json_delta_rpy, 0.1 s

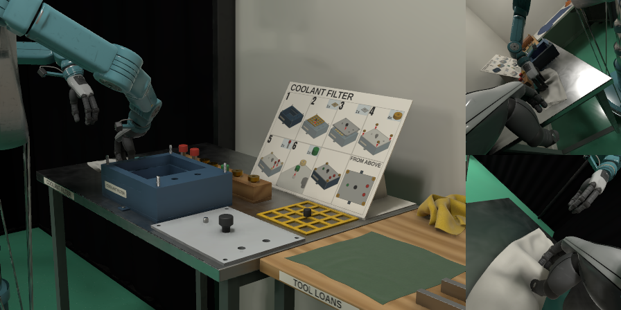R 459 -2 17, 0 2 -100, 6 100 2, 33, tips 15 25 123, 21 72 125, 4 74 125. L 438 228 123, 0 0 -100, -16 99 0, 50, tips 15 -14 124, 22 -79 125, 4 -79 125. Base. Camera -447 -1663 511, 60 76 -24, 79 -62 0

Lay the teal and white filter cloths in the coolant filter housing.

{"right": {"grip": 0.50, "thumb": {"thumb_x": 0.9, "thumb_y": -2.5, "thumb_z": 0.2}, "index": {"index_x": 1.0, "index_y": 2.0, "index_z": 0.2}}}
